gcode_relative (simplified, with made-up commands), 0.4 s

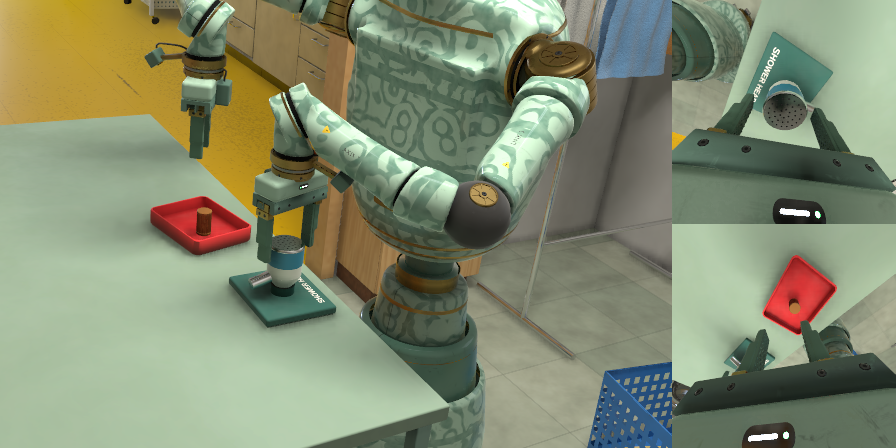R 442 -165 175, 1 0 -100, -71 -71 -1, 46. L 439 69 95, 0 1 -100, 100 8 0, 80. Camera 1251 981 722, -64 -64 -43, -74 67 11

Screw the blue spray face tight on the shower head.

T1 G91 G1 X0.0 Y0.1 Z0.0
T2 G91 G1 X0.9 Y12.8 Z64.1
